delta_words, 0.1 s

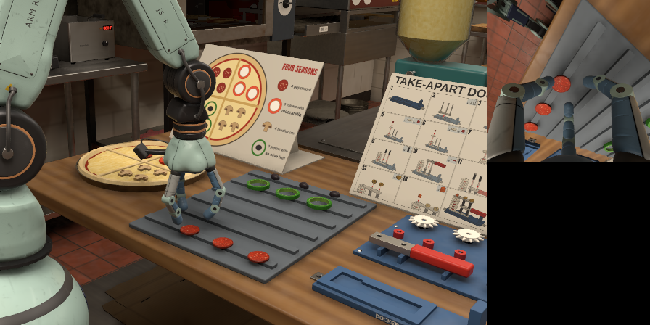R -88 448 1003, 0 100 1, 56 -1 83, 52, tips 0 -34 147, 29 17 147, -29 17 147. Base. Camera 500, 1 33 94, 100 -3 0

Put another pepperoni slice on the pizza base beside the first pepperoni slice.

R right 5 down 1 near 12 cw 3 open 1t500499500i500500500m500501500 B500500500
